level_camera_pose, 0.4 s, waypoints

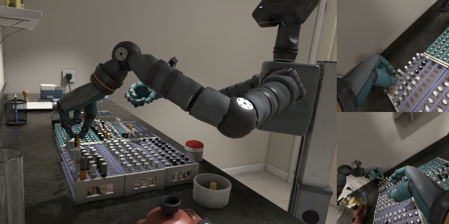R -74 138 828, 1 28 -96, -99 -10 -4, 26, tips 15 27 125, 24 67 125, 7 67 125, -10 40 66, -22 39 59. L -199 196 611, -4 98 17, 99 1 14, 0, tips 15 -37 124, 16 -58 125, 6 -45 62, -10 -43 56, -22 -42 51. Camera 332, 2 20 98, 100 -8 0
R482535457501528404401490496026t500500500i500500500m500500500r500500500l500500500 L450549403496598517599501514000t500500500i500500500m500500500r500500500l500500500

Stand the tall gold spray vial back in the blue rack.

L450553403496599517599501514000t502489496i502511496r500501500
